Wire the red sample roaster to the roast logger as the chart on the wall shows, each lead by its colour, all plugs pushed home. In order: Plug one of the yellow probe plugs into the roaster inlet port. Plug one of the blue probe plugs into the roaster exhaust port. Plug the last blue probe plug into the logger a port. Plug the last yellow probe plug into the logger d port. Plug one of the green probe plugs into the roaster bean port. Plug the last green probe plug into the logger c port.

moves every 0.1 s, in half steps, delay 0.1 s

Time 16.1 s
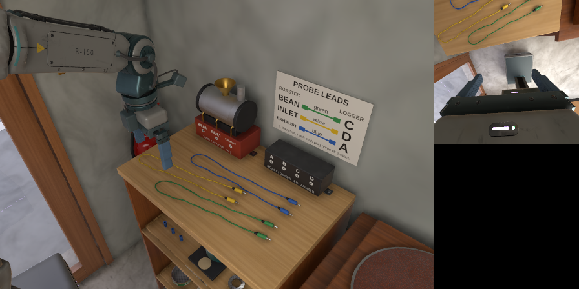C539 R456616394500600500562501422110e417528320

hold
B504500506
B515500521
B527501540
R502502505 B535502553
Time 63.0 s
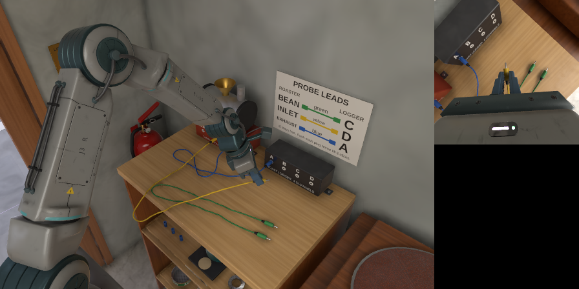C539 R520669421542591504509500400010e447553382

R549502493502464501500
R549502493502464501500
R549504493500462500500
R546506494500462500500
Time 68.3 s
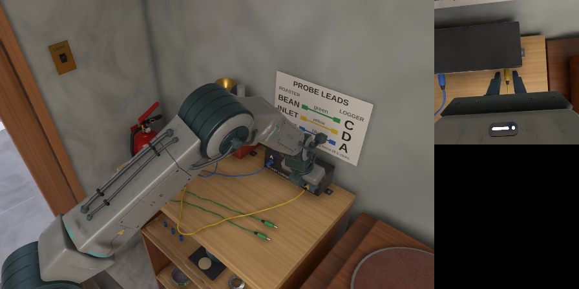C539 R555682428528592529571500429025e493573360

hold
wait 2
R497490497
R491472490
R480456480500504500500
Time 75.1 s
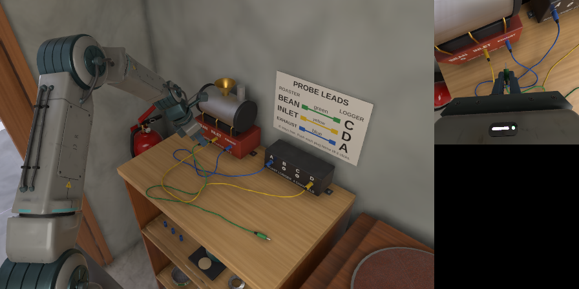C539 R475670470536591521551500414011e429561394

R448512582500466500500
R466532581502476501500
R485550572502486501500
R501554551
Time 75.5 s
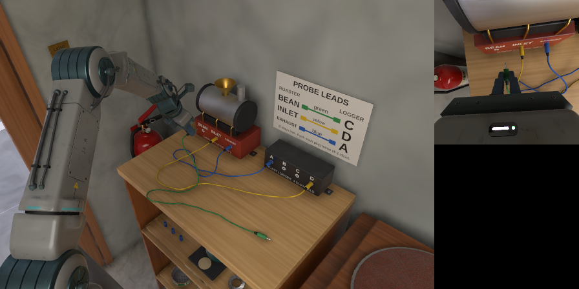C539 R465673488530591529569500428011e430570400

R511544529
R510524511
R505508502
hold
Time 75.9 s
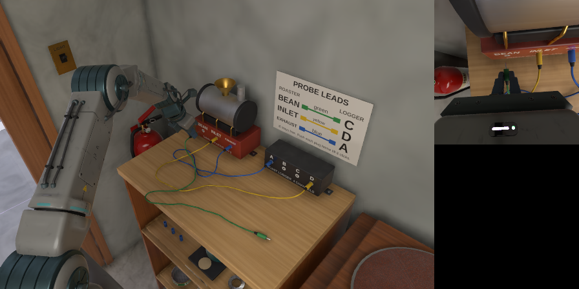C539 R466683496529591530571500430011e433581406

hold
hold
hold
hold
R504500500
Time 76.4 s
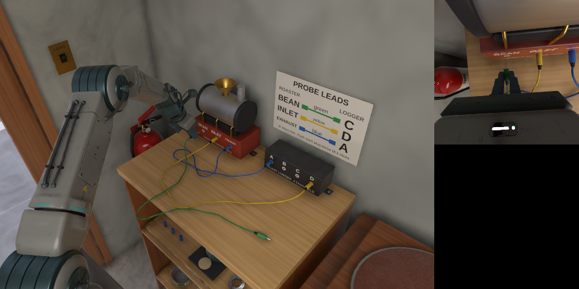C539 R466683496529591530571501430011e433581406

R508500501
R507500503498498499500
R507500503
R507500503
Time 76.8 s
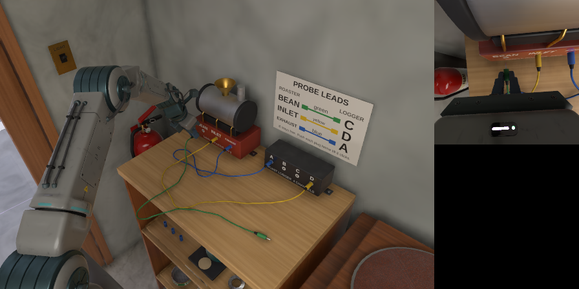C539 R467683496529591530571500430011e434582406

R507500503
R506500505
R506500507
R508500508
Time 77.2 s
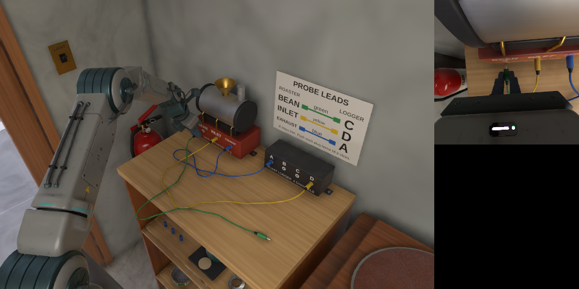C539 R469683497529591530572500430011e435583407

R508500508
R509498509
R509498510
R510498511
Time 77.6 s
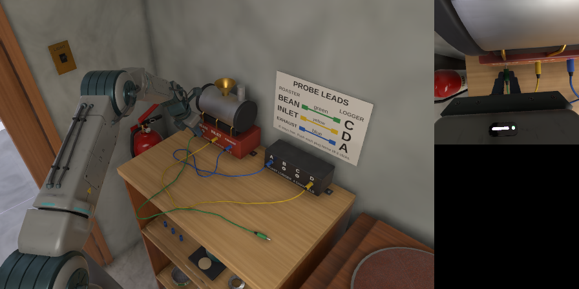C539 R470683499529591529572499430011e436585407

R509498510502500501500
R510498511
R511498514
R511498514
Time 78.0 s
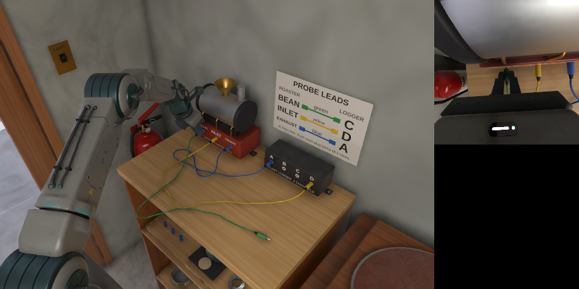C539 R471683500529591529571500430011e437587408

R509498510
R510498511
R511498514
R501502503500500500500
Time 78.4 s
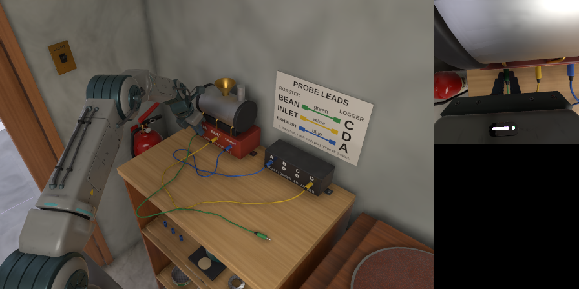C539 R472683500528592528571500430011e438588408

R501500503503500499500
hold
hold
hold
